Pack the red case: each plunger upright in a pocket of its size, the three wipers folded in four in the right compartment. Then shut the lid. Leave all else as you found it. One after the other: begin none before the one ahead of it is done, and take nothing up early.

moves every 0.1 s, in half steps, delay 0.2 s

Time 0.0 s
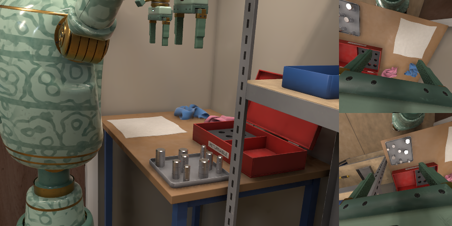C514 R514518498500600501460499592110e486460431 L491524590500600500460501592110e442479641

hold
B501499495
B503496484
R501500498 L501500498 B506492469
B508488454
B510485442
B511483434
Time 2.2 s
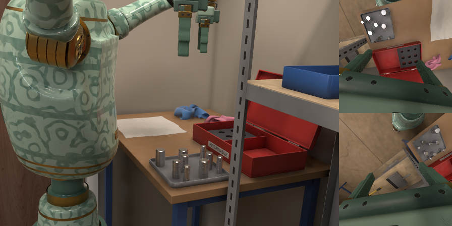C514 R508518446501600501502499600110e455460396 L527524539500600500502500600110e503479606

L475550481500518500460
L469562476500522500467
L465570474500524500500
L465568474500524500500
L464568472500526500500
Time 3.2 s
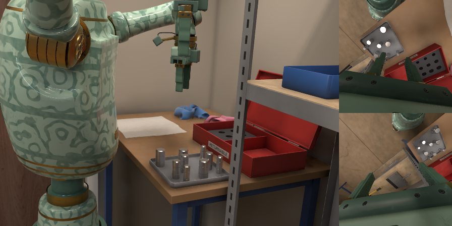C514 R508518446501600501502499600110e455460396 L512555527500600500539500592048e512493599

L465568474500524500500
L465568474498526499500
L467570475498526499500
L468570478500524500500
L477572484500514500500
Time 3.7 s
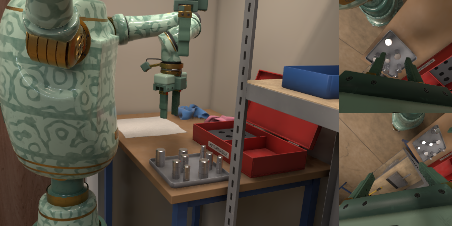C514 R508518446501600501502499600110e455460396 L503574520500600500560500580048e518503589

L485572489
L492562494e503548488
L494546498
L496524498
hold
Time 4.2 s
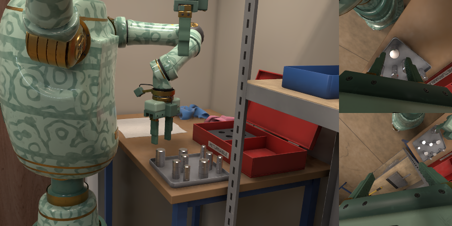C514 R508518446501600501502499600110e455459396 L498593516500600500566500575048e520515581

hold
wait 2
L500506500
L500516500
L501528498
L501534498
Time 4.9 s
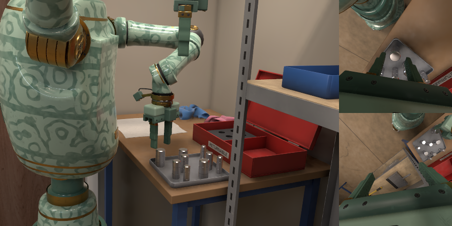C514 R508518446501600501502499600110e455459396 L498595516500600500566500575048e520518581

L500530500499502502500
L500522500
hold
L500502500
hold
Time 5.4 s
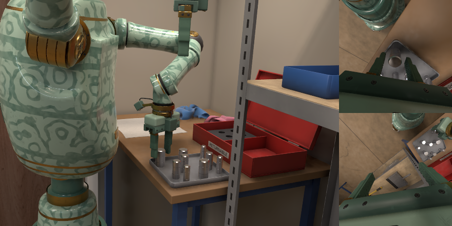C514 R508518446501600501502499600110e455459396 L499603516499600500567500574048e520523580

hold
L500500500500500500460
L500498500500500500460
L498498499500500500463
hold
hold
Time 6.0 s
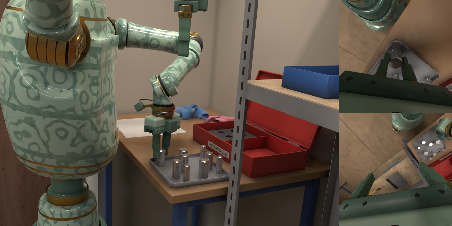C514 R508518446501600501502499600110e455459396 L499603516499600500567500574029e520523580

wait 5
L498478499
L498456499
L500432500
L501416503
L509420510500496500500e496454524
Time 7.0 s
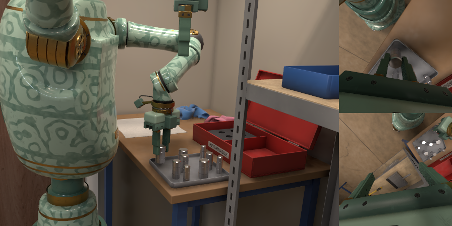C514 R508518446501600501502499600110e455459396 L499599516500600500567500574029e520520580

L519434521500492500500
L537460540500486500500
L552486557500480500500
L559498566500476500500
L561498567501476498500
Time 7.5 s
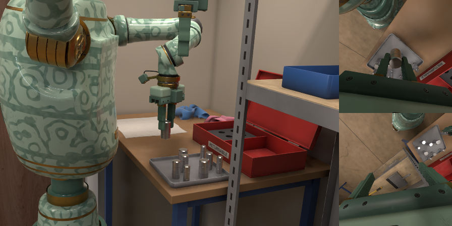C514 R508518446501600501502499600110e455459396 L503581520500600499562501578029e519509589

L561498565503476499500
L561498565503476499500
L559500566501476498500
L561500567501476498500
L561498567500476500500
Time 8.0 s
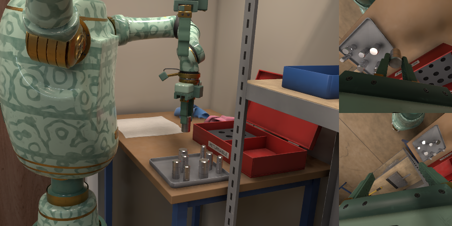C514 R508518446501600501502499600110e455459396 L520581538500600500543500590029e512508607

L563498568500476500500
L561500567503476499500
L561498567503476499500
L561498567501474498500
L560498564501476498500
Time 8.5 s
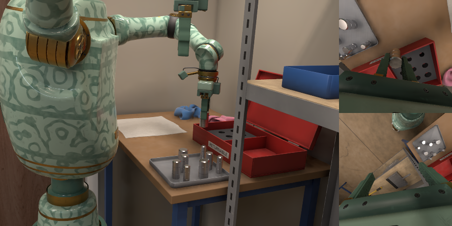C514 R508518446501600501502499600110e455459396 L536582556500600499522501598029e504508618

L561498567501476498500
L561498567500476500500
L561500567500476500500
L561498565503476499500
L561498565503476499500
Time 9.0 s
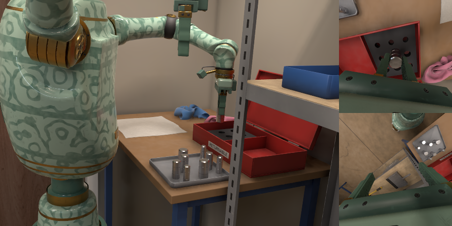C514 R508518446501600501502499600110e455459396 L553582575500600499499501600029e501509622

L556504558501478498500
L540528543501484498500
L522548525501490498500
L509552510
L502544501
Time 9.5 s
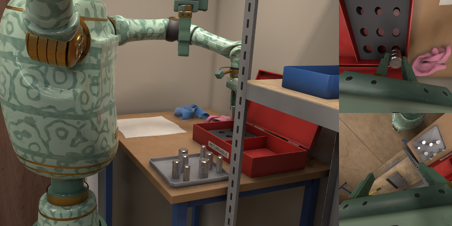C514 R508518446501600501502499600110e455459396 L568585591500600500479500598029e504512619

L499524497
hold
hold
hold
hold
L500498496
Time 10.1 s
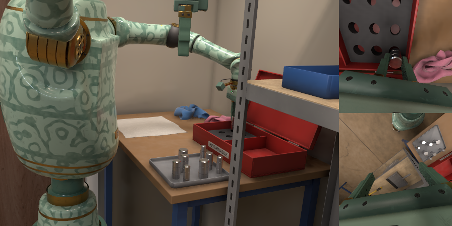C514 R508518446501600501502499600110e455459396 L569594592500600500477500597029e505517618

L499500493
L499500493
hold
hold
hold
L500498500
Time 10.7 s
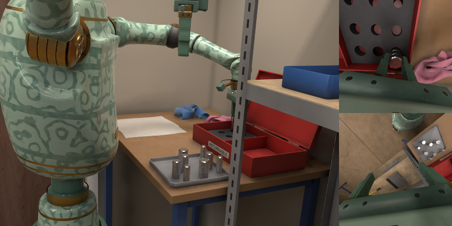C514 R508518446501600501502499600110e455459396 L569595591500600500477500597029e506517617

L500500500
L498504499
L497506501
L499508502
L500508500
L498508499
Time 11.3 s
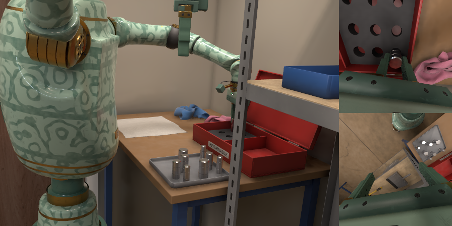C514 R508518446501600501502499600110e455459396 L569596592500600500477500597029e506518617

L498508499
L497510501
L500508500
L500508500
L500508500
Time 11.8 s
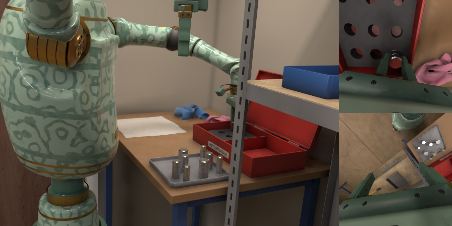C514 R508518446501600501502499600110e455459396 L569599592500600500477500597029e506520616

L497508501
L497506501
L498506499
L500504500
L500498500
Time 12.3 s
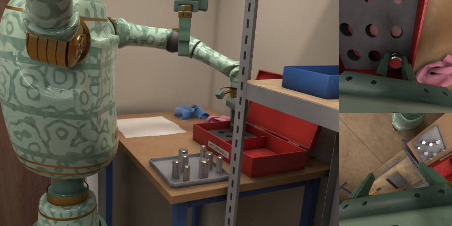C514 R508518446501600501502499600110e455459396 L569602592500600500477500597029e506521616

hold
hold
hold
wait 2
L498500499500500500511
hold
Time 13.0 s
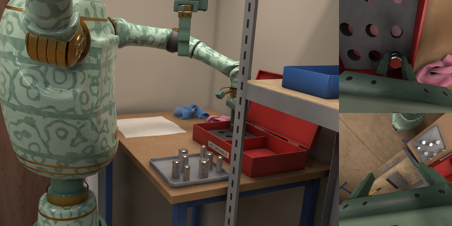C514 R508518446501600501502499600110e455459396 L569602592500600500477500597029e506521616

hold
L500498500
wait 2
L500480500
L499458497
L496436494
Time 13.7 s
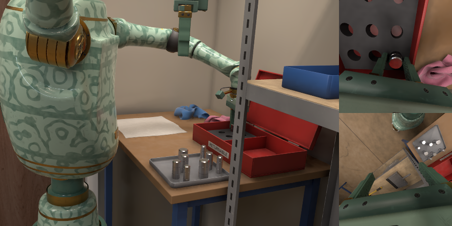C514 R508518446501600501502499600110e455459396 L569602592500600500477500597040e506521616

L490430487500504500503
L474450465500512500500
L456478440500520500500
L446494427501524503500
L443498424499526502500
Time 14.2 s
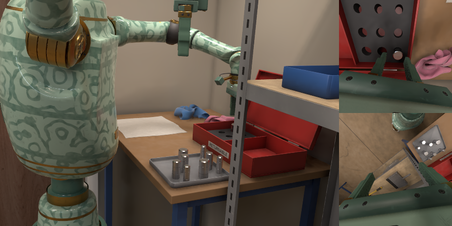C514 R508518446501600501502499600110e455459396 L567588587501600500481500598043e504513619

L444500422500526500500
L442500421499526502500
L442500421499526502500
L443498424499524502500
L443498424499526502500
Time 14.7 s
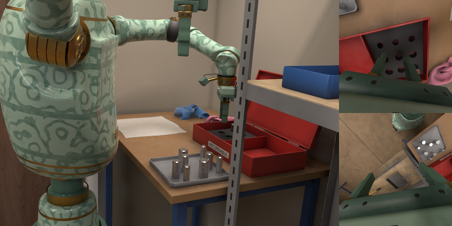C514 R508518446501600501502499600110e455459396 L552587567501600501505499600043e505511618

L442500421499526502500
L442500421498526499500
L443498424498524499500
L443498424499524502500
L444500422499526502500
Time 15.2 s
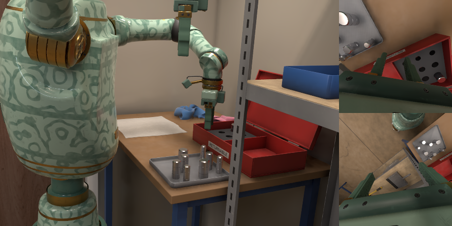C514 R508518446501600501502499600110e455459396 L537587546501600501528499596043e511511609

L444500422499526502500
L443502424500524500500
L450512433500522500500
L459524448497518501500
L478536471497510501500
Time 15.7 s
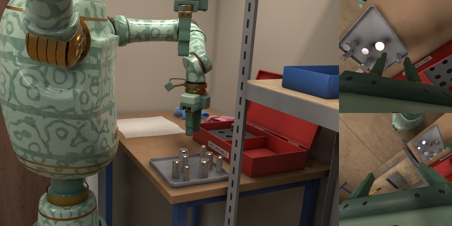C514 R508518446501600501502499600110e455459396 L521587525500600501550499587043e518511593

L492540492
L498526499
hold
hold
hold
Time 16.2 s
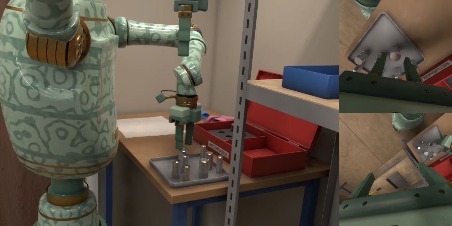C514 R508518446501600501502499600110e455459396 L516596518500600500557500582043e520517585

L499506502
L499514502
L498524499
L498530499
L499526502
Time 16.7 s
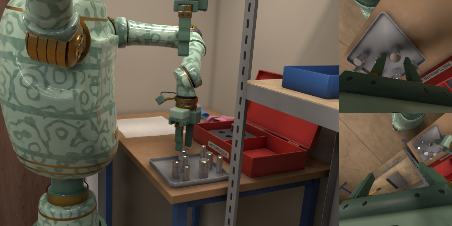C514 R508518446501600501502499600110e455459396 L516597518500600500557500582043e520518585

L499520502
L500510500
hold
hold
L498500499500500500460
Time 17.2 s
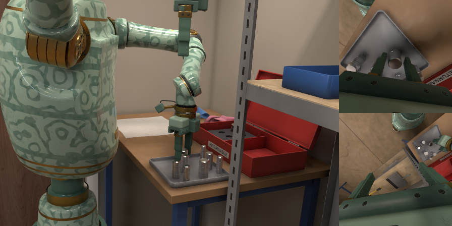C514 R508518446501600501502499600110e455459396 L516603518500600500557500582043e520521584

L498500499500500500460
L500498500500500500464
hold
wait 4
L497480501
L499458502
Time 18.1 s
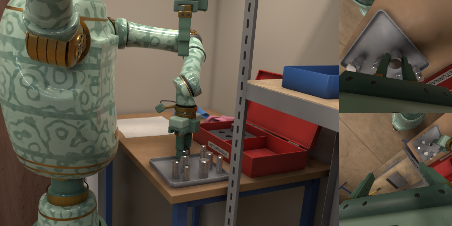C514 R508518446501600501502499600110e455459396 L516603518500600500557500582029e520521584

L500432500
L502416501e498454510
L508418508500498500500
L517434520500494500500
L537462540502484501500
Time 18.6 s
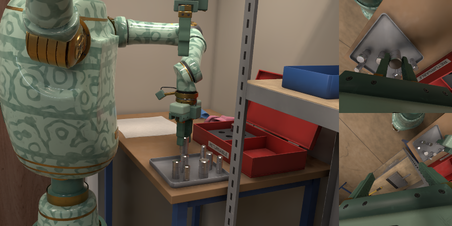C514 R508518446501600501502499600110e455459396 L516590518500600500557500582029e520513586

L555484556502476501500
L560496564500476500500
L561500567501474498500
L561500567501474498500
L563498566501474498500
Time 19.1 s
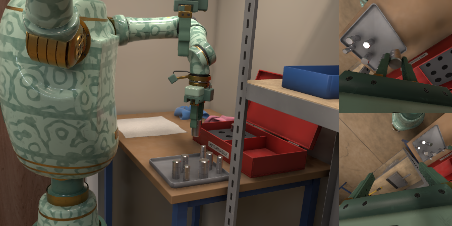C514 R508518446501600501502499600110e455460396 L527581530499600500544500590029e516508598

L563498566500474500500
L561500565500474500500
L561500567503474499500
L561498567503476499500
L561498565501476498500
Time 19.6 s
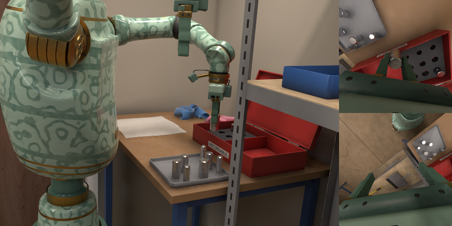C514 R508518446501600501502499600110e455459396 L544582548499600500520501598029e511508609

L561498565501474498500
L561498567501474498500
L563498568501474498500
L560500564501474498500
L558504559501476498500
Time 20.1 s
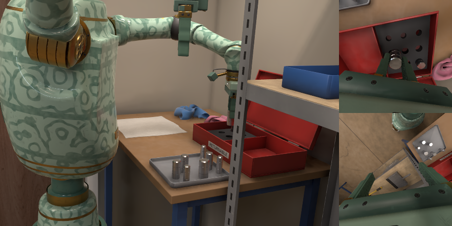C514 R508518446501600501502499600110e455459396 L561582566500600500496500600029e509509612

L544524545500482500500
L526546526500490500500
L511552511
L502544501
L499524497501500498500
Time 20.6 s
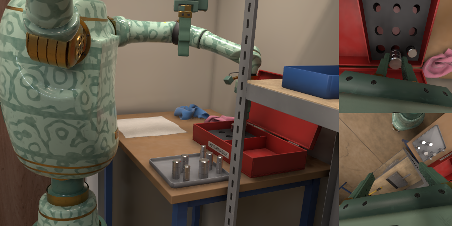C514 R508518446501600501502499600110e455459396 L574588580499600500478500597029e511514609

hold
hold
hold
L496498498
L494500498
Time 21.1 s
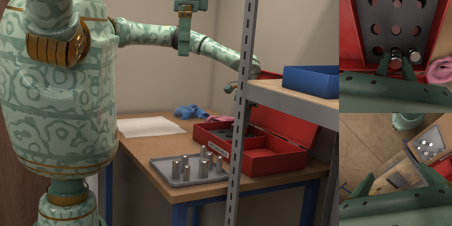C514 R508518446501600501502499600110e455459396 L575594580500600500477500597029e512518608

hold
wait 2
L500498500
L500500500
L498504499
L498508499
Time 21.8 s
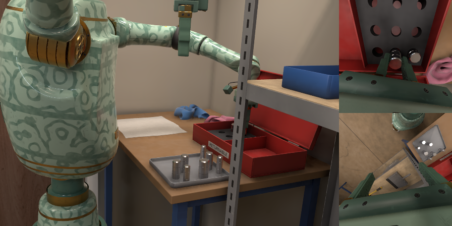C514 R508518446501600501502499600110e455459396 L574595580500600500477500597029e511518608

L500508500
L500508500
L498508499
L498508499
L500508500
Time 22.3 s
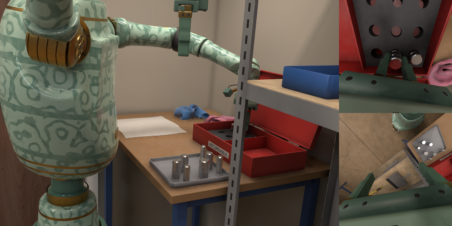C514 R508518446501600501502499600110e455459396 L574597580500600500477500597029e512520607

L500508500
L500508500
L498508499
L498508499
L500508500
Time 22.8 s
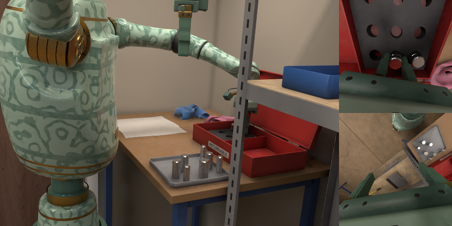C514 R508518446501600501502499600110e455459396 L574601580500600500477500597029e512521607

L500504500
L499502502
L497502501
hold
hold
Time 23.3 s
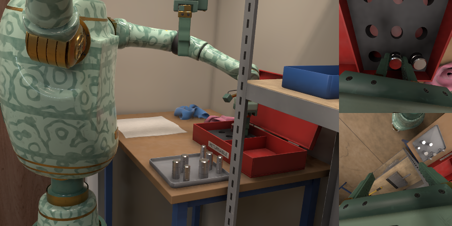C514 R508518446501600501502499600110e455459396 L574602580500600500477500597029e512523606

L500498500500500500500
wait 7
L500498500500500500511
hold
hold
hold
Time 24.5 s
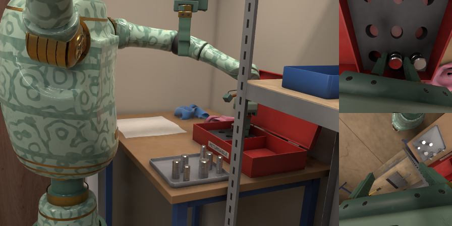C514 R508518446501600501502499600110e455459396 L575602580500600500477500597040e512523606

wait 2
L497484501
L497464501502500501500
L497442497
L494432489
L481450468500506500500
L467476445500512500500
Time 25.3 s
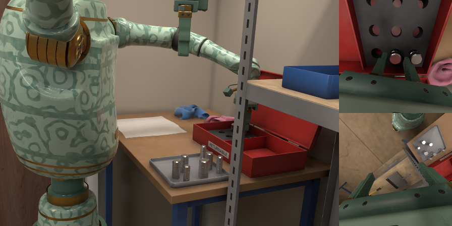C514 R508518446501600501502499600110e455459396 L574595580500600501477499597040e512518608

L461492429500514500500
L458496419499514502500
L457498421499514502500
L457500421499514502500
L456500420498514499500
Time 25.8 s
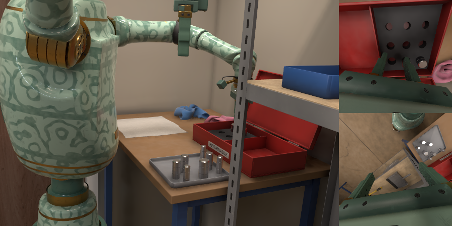C514 R508518446501600501502499600110e455459396 L566588565500600501487499599040e512513607

L455500422498514499500
L457498423499514502500
L456498420499516502500
L456498420500516500500
L457500421500514500500
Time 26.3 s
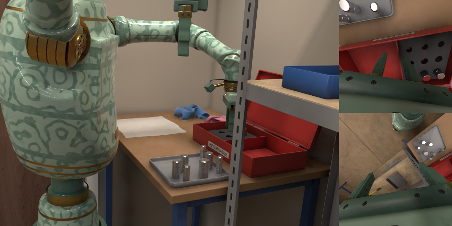C514 R508518446501600501502499600110e455459396 L554588543500600501500499600040e515512600

L457500421500514500500
L457498423497514501500
L456498420497514501500
L457500421500514500500
L457500421500514500500
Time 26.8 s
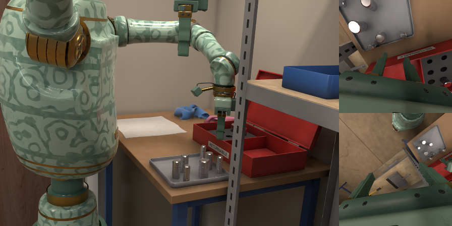C514 R508518446501600501502499600110e455459396 L543588522500600501514499599040e520512586

L458500424498514499500
L464512437498512499500
L471526451500510500500
L484536471
L494538489
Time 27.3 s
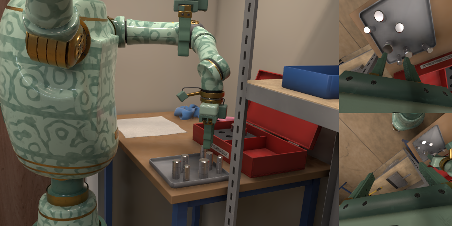C514 R508518446501600501502499600110e455459396 L532589501500600501526499596040e521514569

L498526499
L499508502
hold
hold
L502504501
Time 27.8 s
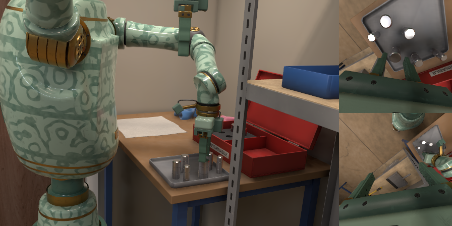C514 R508518446501600501502499600110e455459396 L530596498500600501528499596040e521519564

L502512501e499516502
L500522500
L500528500
L500524500
L498518499
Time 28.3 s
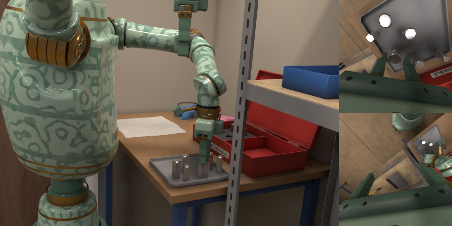C514 R508518446501600501502499600110e455460396 L530599498500600501528499596040e521521565

hold
L499502502
hold
hold
hold
